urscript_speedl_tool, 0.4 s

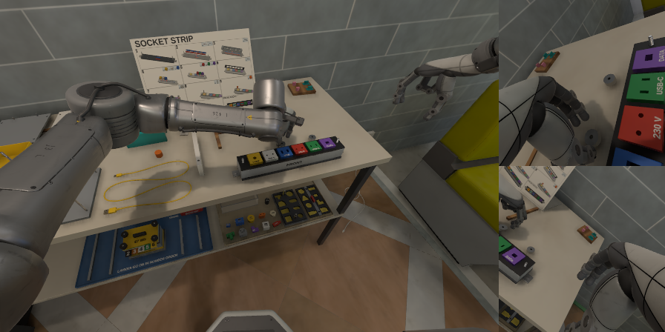R 429 313 481, 0 100 0, -37 0 93, 67, tips 12 9 134, 26 92 135, 7 93 136, -11 44 71. L 113 478 546, 0 100 0, -49 0 -87, 37, tips 14 -24 134, 25 -77 135, 6 -78 135, -11 -43 71. Base. Camera 1367, 0 75 66, 100 0 0

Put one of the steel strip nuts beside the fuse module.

speedl(in_tool([0.000, 0.001, 0.000, 0.00, 0.00, 0.00]), a=5) # right
rq_move(91) # right
set_thumb([0.000, 0.000, 0.000]) # right
set_index([0.000, 0.000, 0.000]) # right
set_middle([0.000, 0.000, 0.000]) # right
set_ring([0.000, 0.000, 0.000]) # right
speedl(in_tool([0.001, 0.001, 0.053, -0.01, 0.00, 0.00]), a=5) # left
rq_move(162) # left
set_thumb([0.000, 0.000, 0.000]) # left
set_index([0.000, 0.000, 0.000]) # left
set_middle([0.000, 0.000, 0.000]) # left
set_ring([0.000, 0.000, 0.000]) # left
set_base([0.000, 0.000, 0.000])
